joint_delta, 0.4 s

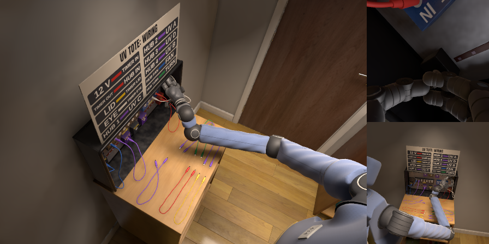R joints 38 28 -49 96 57 -42 -32, 1031 -283 281, 94 -34 5, 20 68 71, 0, tips 0 -9 160, 15 2 159, -15 4 160. Torso joints 780. Base. Camera 311 341 1132, 41 -45 -79, -68 -73 7

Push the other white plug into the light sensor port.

R526461481453613500353501t500511493i500494497m500492496 B500500500
